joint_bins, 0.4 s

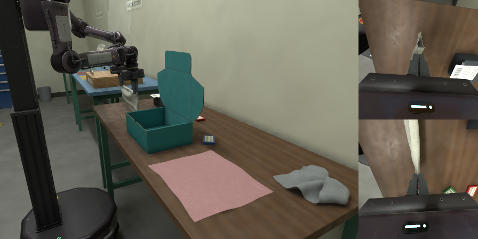R joints -2 4 -28 100 6 -91 112, 418 -75 152, 8 0 -100, 100 0 8, 2. L joints 45 43 -72 98 -74 -37 44, 417 174 153, 9 0 -100, 100 1 9, 2. Torso joints 945. Base. Camera -10 -1341 446, 46 83 -33, 87 -49 0

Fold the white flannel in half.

128 128 128 128 128 128 128 0 128 128 128 128 128 128 128 2 128 128 128 128
